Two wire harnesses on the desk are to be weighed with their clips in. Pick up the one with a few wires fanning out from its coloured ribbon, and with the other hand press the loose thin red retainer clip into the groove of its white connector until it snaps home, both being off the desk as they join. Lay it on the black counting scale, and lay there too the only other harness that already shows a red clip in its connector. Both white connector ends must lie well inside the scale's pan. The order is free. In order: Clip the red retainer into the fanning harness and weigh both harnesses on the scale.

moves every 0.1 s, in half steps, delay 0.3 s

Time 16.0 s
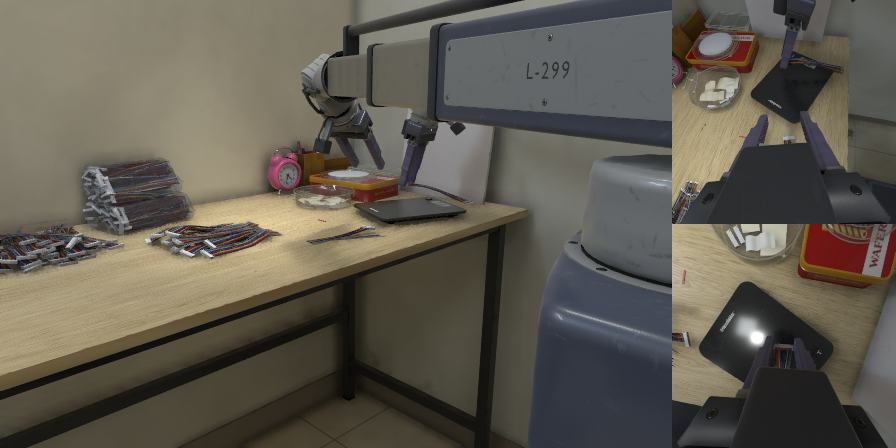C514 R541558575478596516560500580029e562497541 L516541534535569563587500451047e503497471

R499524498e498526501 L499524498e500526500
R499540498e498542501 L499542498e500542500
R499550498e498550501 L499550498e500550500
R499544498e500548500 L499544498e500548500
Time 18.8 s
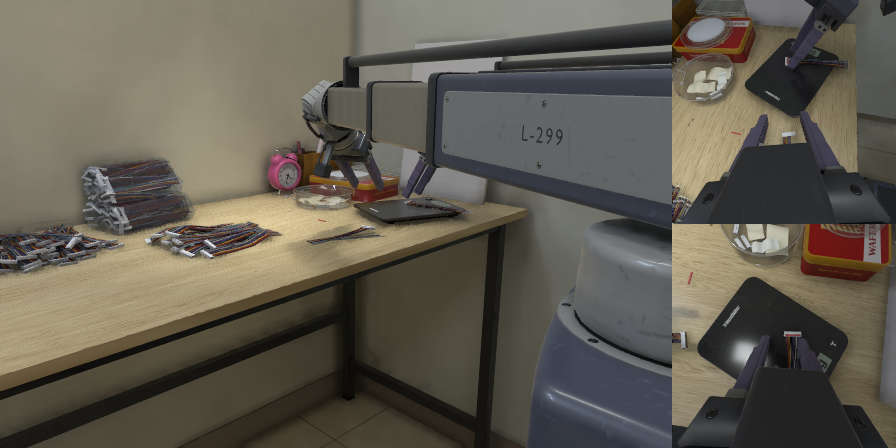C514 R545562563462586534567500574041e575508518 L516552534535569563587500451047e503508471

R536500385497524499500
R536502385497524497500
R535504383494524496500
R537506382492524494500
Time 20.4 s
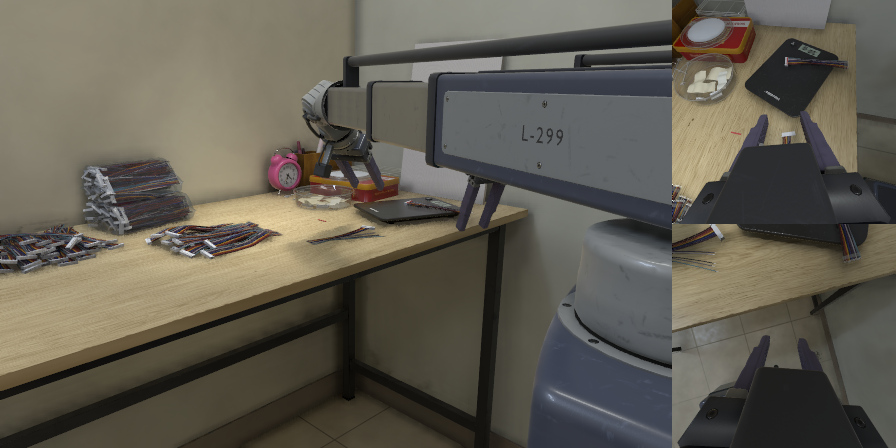C514 R563566505485593535592500540041e583508460 L516552534535569563587500451047e503508471

R499532498e498532501 L499532498e500532500
R500550500e497546505 L500548500e501546502
R500560500e496552508 L500560500e502552506
R500564500e497552509 L500562500e503552508
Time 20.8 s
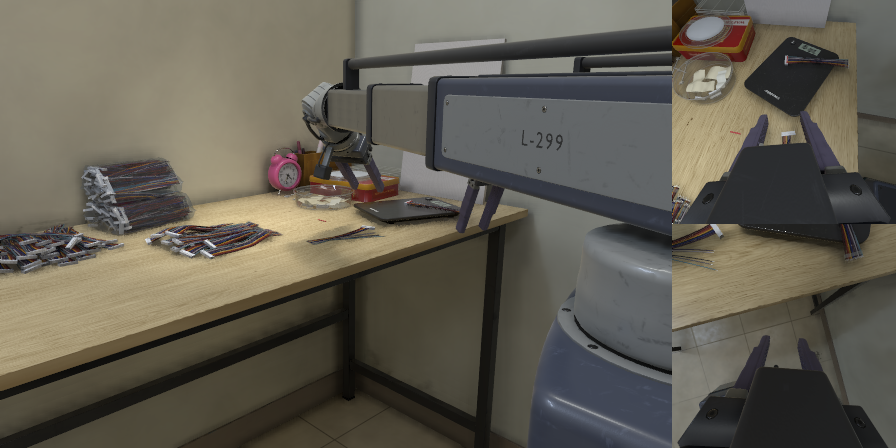C514 R563568505485593534592500540041e583509460 L516553534535570563587500451047e503509471

R499560498e497552505 L499560498e501552504
R499558498e499550503 L499556498e501550502
R499550498e501552496 L499546498e499552496
R500536500e503540495 L499532498e498540494
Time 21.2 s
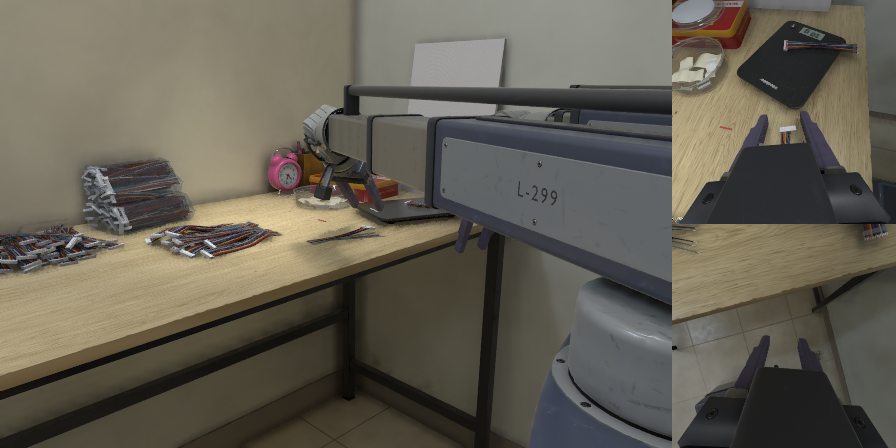C514 R563578505485593533592500540041e583518461 L516564534534571562587500451047e503518472

L499514498
hold
hold
hold
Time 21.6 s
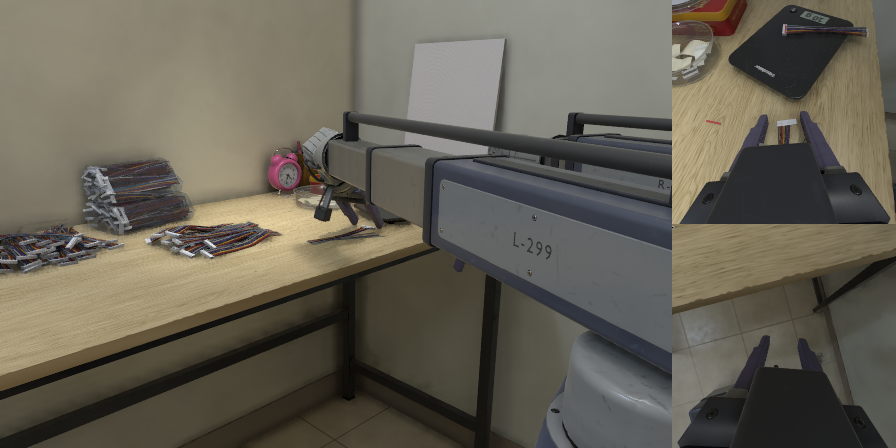C514 R563587505485593534592500540041e583529460 L516572534535569563587500451047e503529471

hold
hold
hold
hold
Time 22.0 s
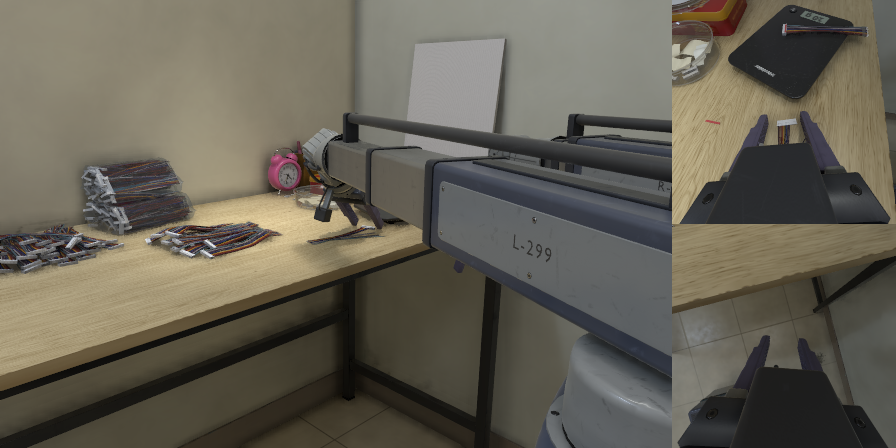C514 R563586505485593534592500540041e583528460 L516572534535569563587500451047e503528471

hold
hold
L500498500500498500500
L502500499498496501500
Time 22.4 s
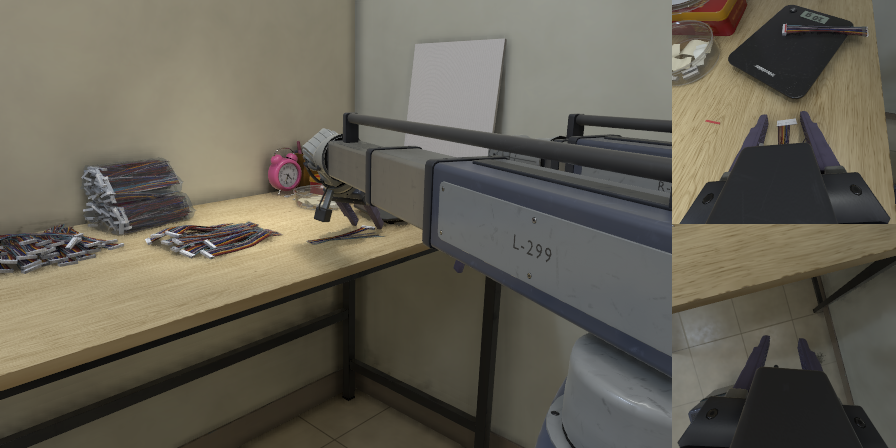C514 R563587505485593534592500540041e583528460 L516572534535569563587500451047e503528471

L503500497498494501500
L503500497498494501500
L501500497498494501500
L502500499498496501500
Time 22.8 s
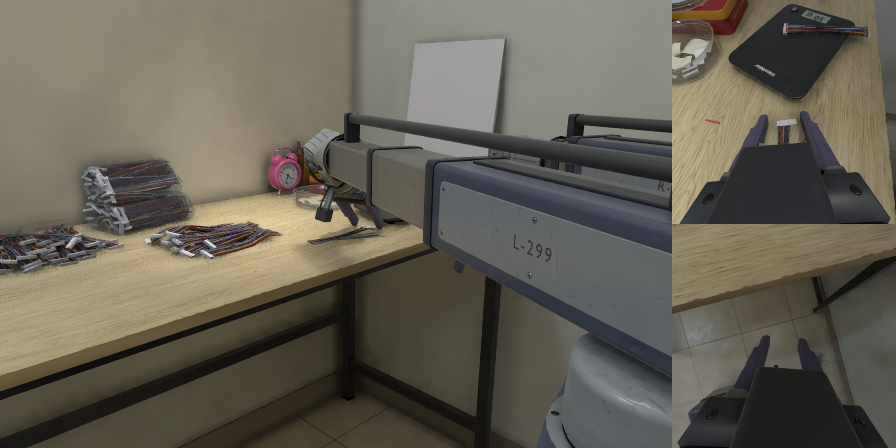C514 R563587505485593534592500540041e583528460 L516572534534570563588500453047e503528471

hold
L501500497
hold
L501500497498500501460
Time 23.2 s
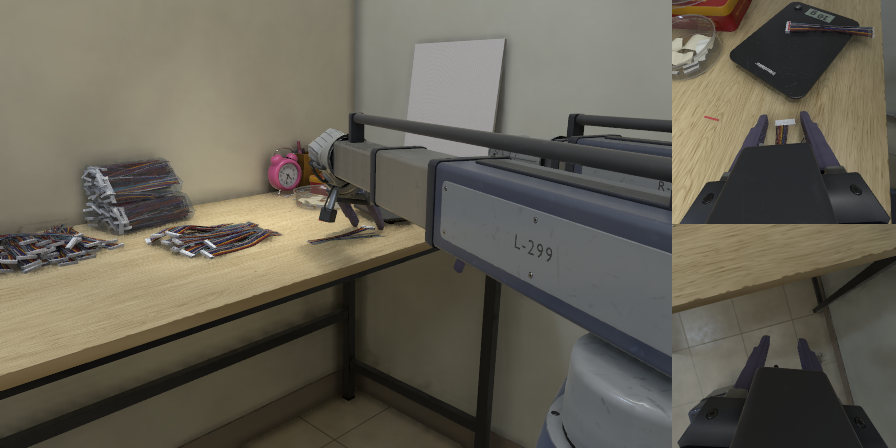C514 R563586505485593534592500540041e583528460 L517572534531570564590500456047e505528471

L501500497498500501460
L501500497498500501460
hold
hold
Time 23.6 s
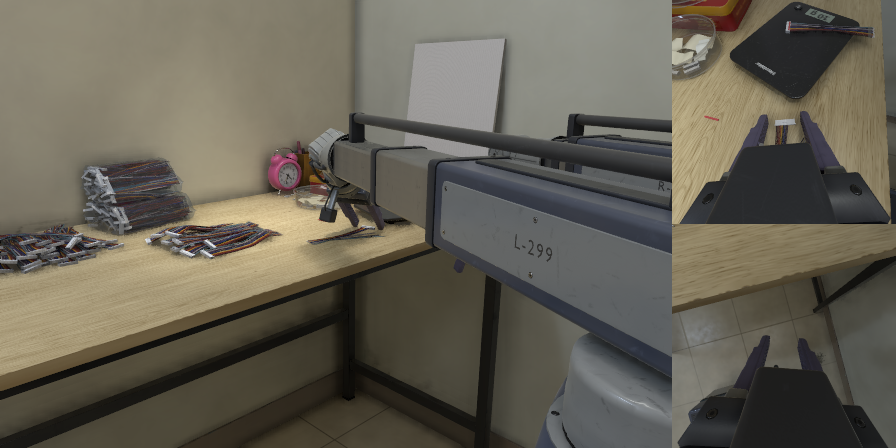C514 R563586505485593534592500540041e583528460 L517572534531570564590500456047e505528471

L500500500500500500462
hold
hold
hold
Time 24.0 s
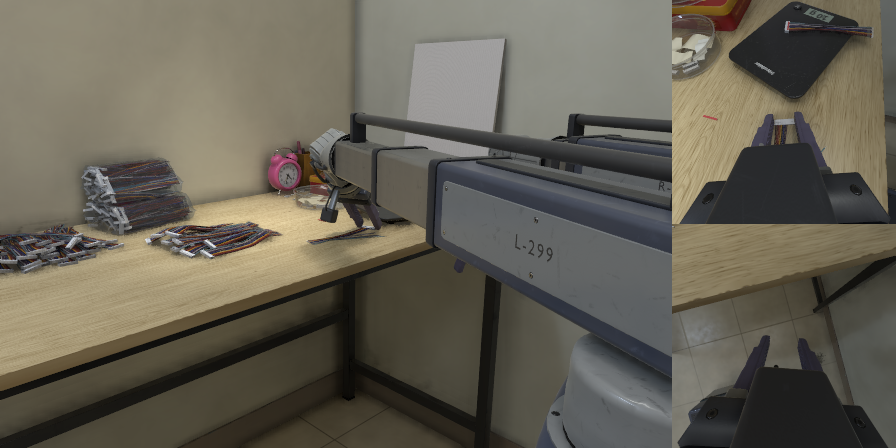C514 R564586505485593534592500540041e583528460 L517572534531570564590500456030e506528470

hold
R498494501 L499496503
R498484501e498484501 L499486503e501484504
R499468498e500468500 L498468501e501468502
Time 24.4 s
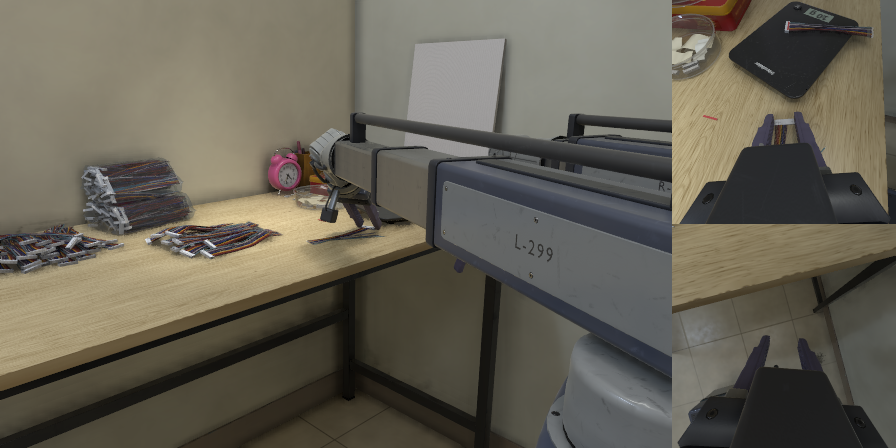C514 R564586505485593534592500540041e583528460 L517572534531570564590500456029e506528470

R499450498e501456497 L499450498e499456498
R499436498e502450493 L499436498e498450494
R500432500e502448493 L500434500e498448494
R499434498e503448495 L500436500e499448496
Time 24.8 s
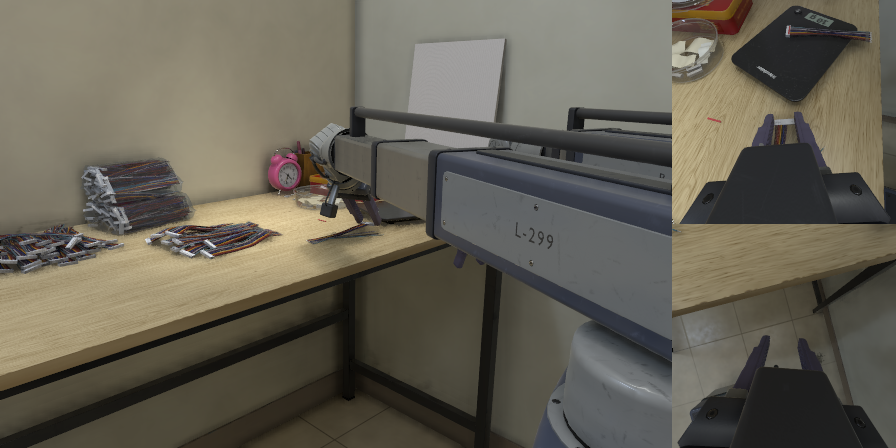C514 R563582505485593534592500540041e583524460 L517568534531570564590500456029e505524470

R500438500e501450497 L499440498e501450497
R500438500e500450500 L499442498e501450497
R500436500e500450500 L499440498e499450498
R499438498e499448498 L500442500e500448500
